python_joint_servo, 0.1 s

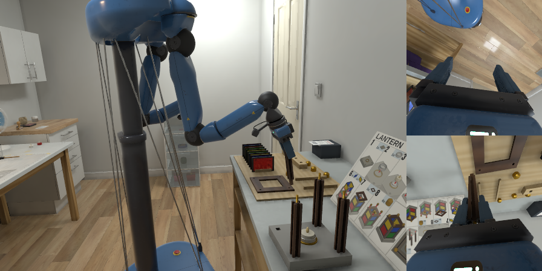R joints 41 1 120 10 -101 -21, 416 -459 176, 37 -11 -92, 29 96 1, 23. L joints 9 -25 134 0 -109 -9, 271 244 110, 0 0 -100, 0 100 0, 94. Torso joints 795. Base. Camera -248 -1283 512, 34 91 -24, 93 -36 -5
right.servo_j([0.716, 0.021, 2.100, 0.166, -1.754, -0.358])
right.gripper.move(0.023)
left.servo_j([0.150, -0.436, 2.341, 0.002, -1.904, -0.154])
left.gripper.move(0.094)
torso.move(0.795)
base.move(0.000, 0.000, 0.000)

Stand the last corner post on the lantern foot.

right.servo_j([0.872, 0.025, 2.079, 0.224, -1.745, -0.498])
right.gripper.move(0.000)
left.servo_j([0.149, -0.436, 2.340, 0.001, -1.903, -0.153])
